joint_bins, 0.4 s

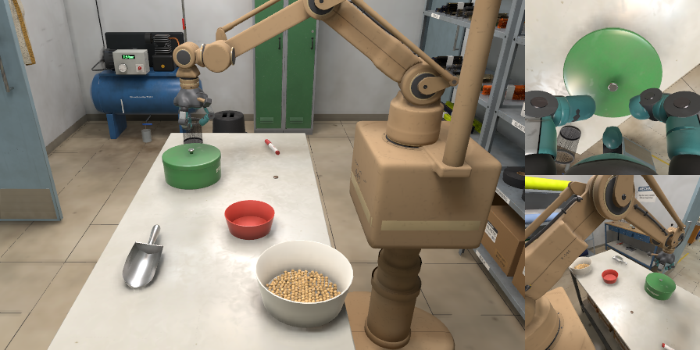R joints 8 54 118 0 90 -19, 713 -97 205, 0 0 -100, 98 18 0, 39, tips 0 -30 110, 26 15 110, -26 15 110. Torso joints 251. Camera 474 1197 663, 1 -89 -45, -100 -1 0

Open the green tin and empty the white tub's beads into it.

130 136 127 129 129 133 75 128 128 128 128 128 128 128 128 128 128
